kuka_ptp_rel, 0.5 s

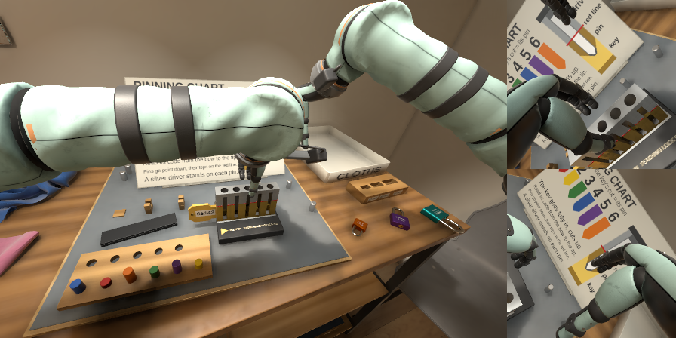R joints 113 75 -60 92 123 -95 54, 607 -209 202, -4 3 -100, 92 38 -2, 81, tips 13 -10 103, 18 89 104, 3 90 105. L joints 129 24 -77 83 106 -106 119, 556 -120 122, 3 0 -100, -100 3 -3, 40, tips 13 -13 105, 18 -65 105, 3 -66 105. Torso joints 109. Base. Head -16 17. Camera 258 -27 373, 78 -26 -57, -26 -96 9

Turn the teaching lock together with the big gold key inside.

R: PTP_REL {A1 0.00, A2 0.04, A3 0.01, A4 0.05, A5 0.01, A6 0.01, A7 0.01}
L: PTP_REL {A1 -1.77, A2 -0.41, A3 -1.47, A4 1.54, A5 -2.28, A6 1.16, A7 1.86}
L: GRIP(40.2)
